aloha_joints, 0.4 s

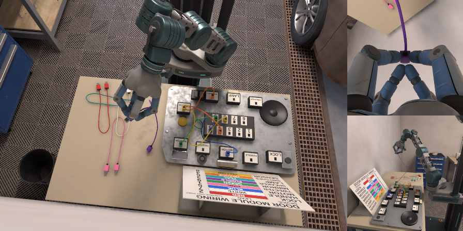R joints -56 102 32 21 -76 82 29, 572 -144 416, 53 -36 -77, 85 15 51, 13, tips 0 -22 156, 22 0 156, 0 10 150, -9 0 150. Torso joints 594. Base. Camera 830 6 1074, -38 -3 -93, -11 99 1
[-0.975, 1.778, 0.556, 0.364, -1.322, 1.436, 0.512, 0.08, 0.000, -0.022, 0.156, 0.022, 0.000, 0.156, 0.000, 0.010, 0.150, -0.009, 0.000, 0.150, 0.594, 0.000, 0.000, 0.000]

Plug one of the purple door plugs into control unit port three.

[-1.197, 1.771, 0.607, 0.523, -1.212, 1.563, 0.050, 0.00, 0.000, -0.006, 0.148, -0.004, 0.000, 0.140, 0.000, -0.002, 0.143, 0.002, 0.000, 0.143, 0.592, 0.000, 0.000, 0.000]
